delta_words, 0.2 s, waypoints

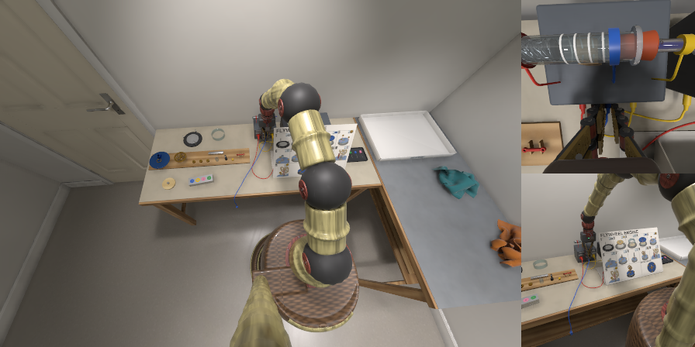R 35 873 699, 0 100 1, 100 0 9, 10. Base. Camera 928, 0 89 45, 100 0 0

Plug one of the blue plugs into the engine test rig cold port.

R down 1 near 1 tipaway 0 close 10 B500500500
